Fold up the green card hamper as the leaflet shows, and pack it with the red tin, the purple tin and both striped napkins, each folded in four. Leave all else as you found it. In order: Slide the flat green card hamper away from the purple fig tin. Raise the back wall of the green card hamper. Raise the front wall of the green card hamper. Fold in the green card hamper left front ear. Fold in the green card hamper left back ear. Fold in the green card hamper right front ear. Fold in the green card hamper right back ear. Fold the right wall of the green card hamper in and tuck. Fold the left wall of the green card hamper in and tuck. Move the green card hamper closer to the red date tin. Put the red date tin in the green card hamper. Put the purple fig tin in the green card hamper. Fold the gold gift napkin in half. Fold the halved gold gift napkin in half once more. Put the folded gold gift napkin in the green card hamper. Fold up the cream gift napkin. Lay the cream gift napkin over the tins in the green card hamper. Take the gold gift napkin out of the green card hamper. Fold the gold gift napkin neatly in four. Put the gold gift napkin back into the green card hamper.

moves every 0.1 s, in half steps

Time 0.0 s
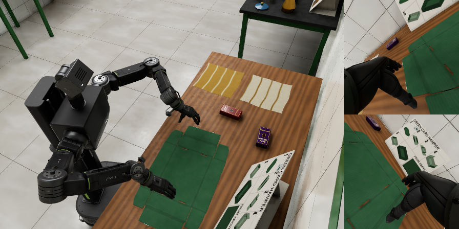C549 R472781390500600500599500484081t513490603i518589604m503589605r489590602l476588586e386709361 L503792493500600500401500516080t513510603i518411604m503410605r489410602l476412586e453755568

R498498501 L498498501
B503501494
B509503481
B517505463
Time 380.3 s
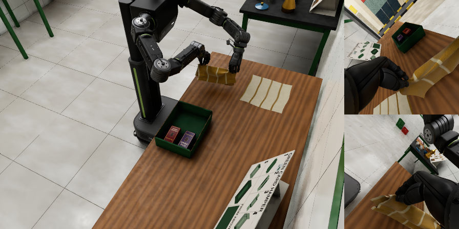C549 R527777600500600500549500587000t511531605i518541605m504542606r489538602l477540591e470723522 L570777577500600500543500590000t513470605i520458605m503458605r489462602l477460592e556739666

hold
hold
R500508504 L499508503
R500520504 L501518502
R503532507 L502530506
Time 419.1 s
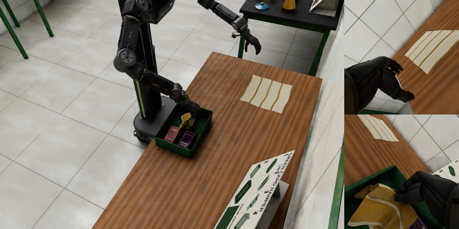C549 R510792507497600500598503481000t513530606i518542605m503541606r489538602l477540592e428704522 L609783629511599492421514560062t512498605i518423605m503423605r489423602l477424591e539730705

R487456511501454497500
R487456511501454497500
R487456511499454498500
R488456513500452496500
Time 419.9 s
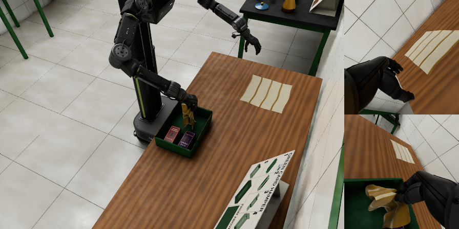C549 R506779510500600500595500531000t513531606i518542605m503541606r489538602l477540592e425697520 L609783629511599492421514560062t512498605i518423605m503423605r489423602l477424591e539730705

R501484513500454500500
R500486511500452500500
R501488513500452500500
R501488513500454500500
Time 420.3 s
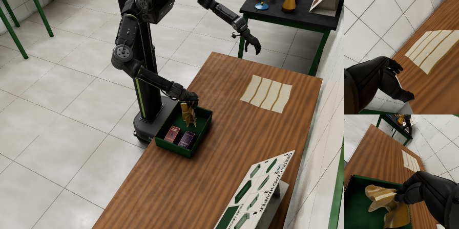C549 R507777512500600500584500555000t513531606i518542605m503541606r489538602l477540592e427699520 L609783629511599492421514560062t512498605i518423605m503423605r489423602l477424591e539730704

R501488513500454500500
R501488513500454500500
R501488513500454500500
R501490515500456500500
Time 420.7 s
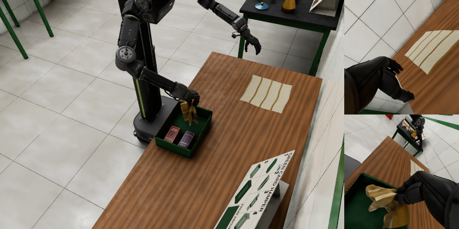C549 R507776513500600500567500574000t513531606i518542605m503541606r489538602l477540592e431701520 L609783629511599492421514560062t512498605i518423605m503423605r489423602l477424591e539730705

R502492512500468500500
Re519500499
hold
hold
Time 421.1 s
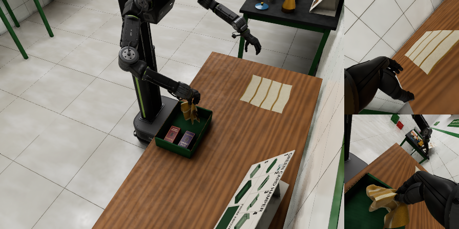C549 R507775515501600500556500583000t513531606i518542605m503541606r489538602l477540592e434702520 L609783629511599492421514560062t512498605i518423605m503423605r489423602l477424591e539729704

hold
hold
hold
hold
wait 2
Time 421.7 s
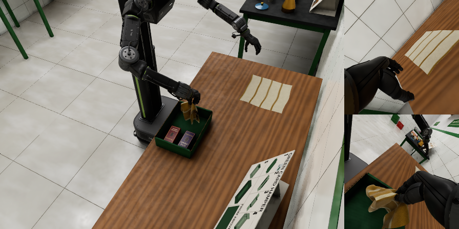C549 R507775515500600500556500583000t513531606i518542605m503541606r489538602l477540592e434701520 L609783629511599492421514560062t512498605i518423605m503423605r489423602l477424591e539729704

R509498524496494501500
R520496546496488501500
R529496564495486504500
R534496571495486504500
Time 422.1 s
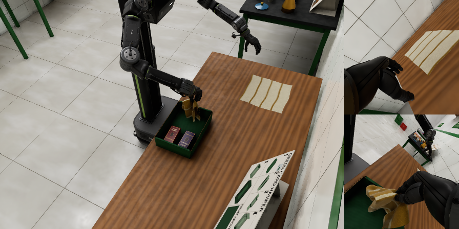C549 R510775521499600498552502586000t513531606i518542605m503541606r489538602l477540592e435702520 L609783629511599492421514560062t512498605i518423605m503423605r489423602l477424591e539729704

R535498574494490502500
R535498574494492502500
R535500574494492502500
R535502574494492502500
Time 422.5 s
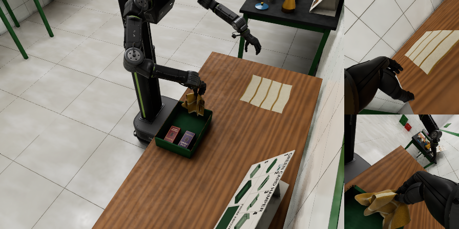C549 R516775532497600495547506588000t513531606i518542605m503541606r489538602l477540592e439704521 L609783629511599492421514560062t512498605i518423605m503423605r489423602l477424591e539729704

R534508573494494502500
R534514573494496502500
R534520571494498502500e543520511
R533524569494500502500
